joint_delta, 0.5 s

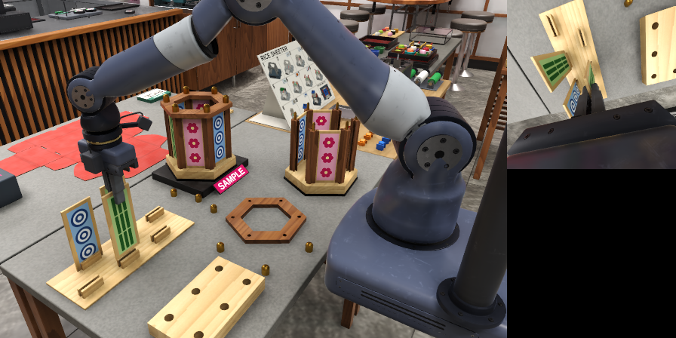R joints -25 56 59 0 66 114, 585 241 179, -1 0 -100, -100 0 1, 4. Torso joints 588. Base. Camera -20 666 628, 47 -73 -49, -84 -54 -1

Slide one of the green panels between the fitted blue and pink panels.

R567367622499509317496 B500500500
